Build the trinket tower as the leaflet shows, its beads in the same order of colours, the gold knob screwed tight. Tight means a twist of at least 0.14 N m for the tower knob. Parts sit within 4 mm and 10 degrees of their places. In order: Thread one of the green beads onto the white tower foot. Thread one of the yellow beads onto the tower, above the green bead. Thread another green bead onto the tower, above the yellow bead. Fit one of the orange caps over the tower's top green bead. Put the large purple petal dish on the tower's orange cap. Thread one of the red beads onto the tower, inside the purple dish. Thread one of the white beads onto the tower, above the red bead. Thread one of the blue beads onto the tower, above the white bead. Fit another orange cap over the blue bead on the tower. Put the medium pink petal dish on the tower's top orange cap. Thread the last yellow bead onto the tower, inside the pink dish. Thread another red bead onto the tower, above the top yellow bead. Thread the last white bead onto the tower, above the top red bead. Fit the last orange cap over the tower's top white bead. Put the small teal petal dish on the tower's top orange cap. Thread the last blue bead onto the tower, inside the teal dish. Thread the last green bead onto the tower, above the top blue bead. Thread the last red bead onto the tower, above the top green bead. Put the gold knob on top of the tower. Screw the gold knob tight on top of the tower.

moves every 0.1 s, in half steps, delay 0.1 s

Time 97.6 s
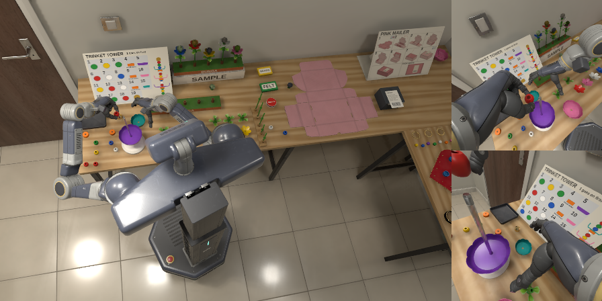C566 R423879453472593475434500575096t515473615i522620616m504620616r488621613l472617593e515874419 L401843435542591497493500400009t516471624i515437626m507456567r490458560l479459554e370841347

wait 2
L517500498
L530500497
L534500499
L531502499
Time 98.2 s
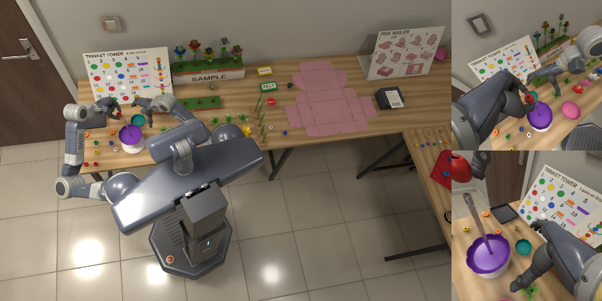C566 R423879453472593475434500575096t515473615i522620616m504620616r488621613l472617593e515874419 L406844435542591497493500400009t516471624i515437626m507456567r490458560l479459554e370842347

L521504500
L510506499
L504506499
L503506497
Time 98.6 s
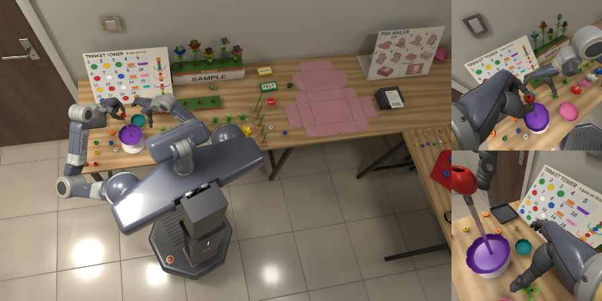C566 R423879453472593475434500575096t515473615i522620616m504620616r488621613l472617593e515874419 L408845435542591497493500400009t516471624i515437626m507456567r490458560l479459554e371843348

L503508497
L501510499
L501514499
L501522499
